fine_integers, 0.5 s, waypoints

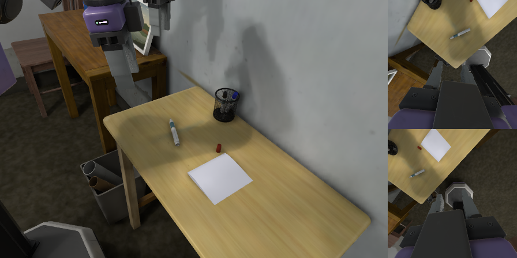R 423 95 377, 15 3 -99, 17 -99 0, 46. L 402 424 340, 2 -3 -100, -20 -98 2, 46. Camera 585 -304 618, -7 75 -66, 99 15 7
42306,9473,37679,-31083,-2597,-2443,4622,40175,42369,34014,30979,-3204,420,4622

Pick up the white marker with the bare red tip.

44095,13730,31032,-27791,-9616,-9291,4622,44928,36594,16200,27793,-12321,1931,4622
